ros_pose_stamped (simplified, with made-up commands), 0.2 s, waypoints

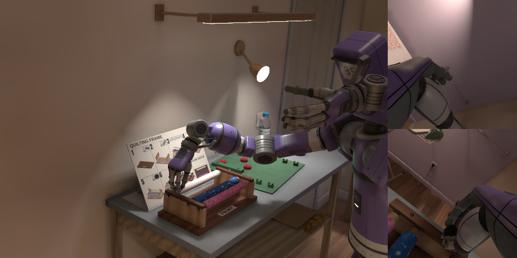R 617 -194 140, 3 0 -100, 64 77 2, 17, tips 15 29 124, 23 60 125, 6 63 125, -10 43 56. L 407 301 590, 96 -27 0, -26 -93 28, 96, tips 15 12 123, 21 -106 124, 4 -106 125, -13 -107 122. Base. Camera 696 1197 805, -8 -95 -30, -100 7 4
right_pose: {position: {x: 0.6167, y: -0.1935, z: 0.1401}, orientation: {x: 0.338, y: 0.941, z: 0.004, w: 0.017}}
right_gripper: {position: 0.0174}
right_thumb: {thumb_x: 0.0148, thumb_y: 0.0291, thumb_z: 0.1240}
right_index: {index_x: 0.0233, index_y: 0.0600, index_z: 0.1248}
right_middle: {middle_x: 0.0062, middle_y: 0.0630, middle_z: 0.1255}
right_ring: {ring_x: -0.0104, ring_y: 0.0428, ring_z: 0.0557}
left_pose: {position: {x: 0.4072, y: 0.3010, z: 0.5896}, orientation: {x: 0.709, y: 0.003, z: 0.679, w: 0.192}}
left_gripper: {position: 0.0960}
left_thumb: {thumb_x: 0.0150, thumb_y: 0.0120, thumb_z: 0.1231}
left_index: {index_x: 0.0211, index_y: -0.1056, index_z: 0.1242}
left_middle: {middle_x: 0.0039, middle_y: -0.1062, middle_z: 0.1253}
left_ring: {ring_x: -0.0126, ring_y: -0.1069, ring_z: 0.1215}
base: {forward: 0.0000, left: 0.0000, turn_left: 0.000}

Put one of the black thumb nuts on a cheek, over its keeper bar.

right_pose: {position: {x: 0.6146, y: -0.1920, z: 0.1349}, orientation: {x: 0.338, y: 0.941, z: 0.004, w: 0.017}}
right_gripper: {position: 0.0025}
right_thumb: {thumb_x: 0.0151, thumb_y: 0.0421, thumb_z: 0.1202}
right_index: {index_x: 0.0225, index_y: 0.0551, index_z: 0.1233}
right_middle: {middle_x: 0.0065, middle_y: 0.0550, middle_z: 0.1224}
right_ring: {ring_x: -0.0104, ring_y: 0.0428, ring_z: 0.0556}
left_pose: {position: {x: 0.4072, y: 0.3011, z: 0.5897}, orientation: {x: 0.709, y: 0.003, z: 0.679, w: 0.192}}
base: {forward: 0.0001, left: -0.0001, turn_left: 0.000}
